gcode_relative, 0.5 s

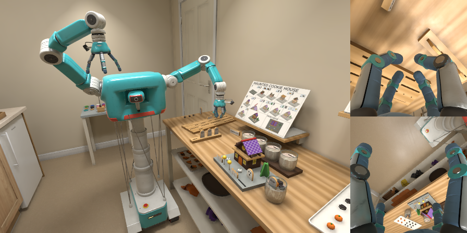R 371 -195 531, 0 0 -100, 0 100 0, 126, tips 0 -73 123, 72 0 123, 0 72 123, -72 0 123. L 300 544 140, 1 0 -100, 100 -8 1, 28, tips 0 21 123, 21 0 123, 0 -21 123, -20 0 123. Base. Camera 1337 -236 598, -87 36 -33, 40 92 -5

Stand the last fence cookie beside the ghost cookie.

T2 G91 G1 X-109.2 Y51.4 Z-5.3 A-0.1 B0.1 C-15.8 S28.1
